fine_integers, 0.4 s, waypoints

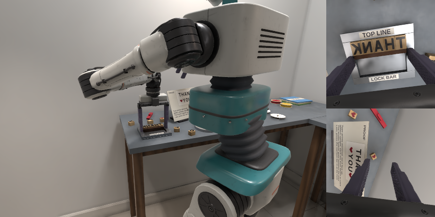R 470 -200 1069, 48 5 -88, 87 -14 47, 46. L 392 66 830, 1 0 -100, -37 -93 0, 115. Base. Camera -264 559 1174, 73 -62 -29, -65 -76 -1
46999,-19963,106916,20924,18494,5804,4606,39191,6601,82967,-30821,5981,-85,11506,0,0,0

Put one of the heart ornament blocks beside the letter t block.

47789,-20365,105825,21673,18032,5731,4606,39200,6580,83478,-30668,5961,-37,12401,-2,-3,4
